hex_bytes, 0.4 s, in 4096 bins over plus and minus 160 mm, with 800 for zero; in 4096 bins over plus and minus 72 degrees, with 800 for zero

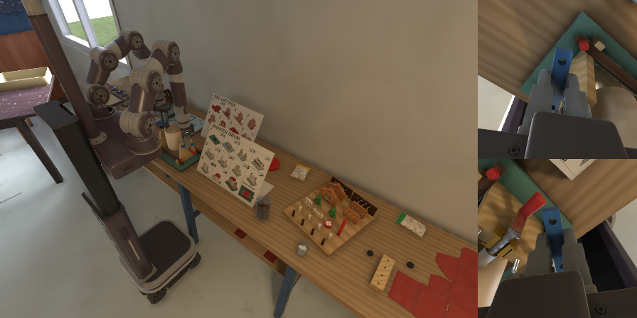R -279 815 1064, 0 100 0, 33 0 -95, 15. L -466 821 1315, 0 100 1, 97 0 -23, 15. Base. Camera 993, 0 65 76, 100 0 0

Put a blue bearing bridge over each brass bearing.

8296656F68077FB627FF36AC88E6D58077FE9B4FFF800800800
